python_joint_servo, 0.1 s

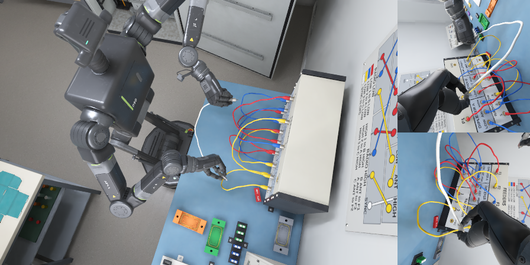R joints 17 36 -24 132 19 -70 -34, 461 -195 185, 69 -36 -63, 47 88 1, 2, tips 14 34 124, 17 57 125, 7 45 63, -10 43 56, -22 42 51. L joints 128 36 -122 138 36 -54 39, 421 70 315, 74 23 -64, -30 95 -1, 2, tips 13 -34 124, 17 -57 125, 7 -45 63, -10 -43 56, -22 -41 51. Torso joints 387. Base. Camera 529 -346 1150, -21 29 -93, 95 29 -12
right.servo_j([0.293, 0.631, -0.413, 2.304, 0.329, -1.224, -0.596])
right.gripper.move(0.002)
right.move_thumb(0.014, 0.034, 0.124)
right.move_index(0.017, 0.057, 0.125)
right.move_middle(0.007, 0.045, 0.063)
right.move_ring(-0.010, 0.043, 0.056)
right.move_little(-0.022, 0.042, 0.051)
left.servo_j([2.235, 0.628, -2.129, 2.405, 0.632, -0.945, 0.681])
left.gripper.move(0.002)
left.move_thumb(0.013, -0.034, 0.124)
left.move_index(0.017, -0.057, 0.125)
left.move_middle(0.007, -0.045, 0.063)
left.move_ring(-0.010, -0.043, 0.056)
left.move_little(-0.022, -0.041, 0.051)
torso.move(0.387)
base.move(0.000, 0.000, 0.000)

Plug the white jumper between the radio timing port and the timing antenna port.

right.servo_j([0.343, 0.723, -0.411, 2.236, 0.580, -1.088, -0.739])
right.gripper.move(0.000)
right.move_thumb(0.017, 0.050, 0.118)
right.move_index(0.019, 0.042, 0.120)
right.move_little(-0.021, 0.042, 0.051)
left.servo_j([2.251, 0.581, -2.123, 2.232, 0.728, -0.690, 0.508])
left.gripper.move(0.000)
left.move_thumb(0.015, -0.050, 0.119)
left.move_index(0.019, -0.043, 0.119)
left.move_ring(-0.011, -0.044, 0.055)
left.move_little(-0.021, -0.041, 0.052)
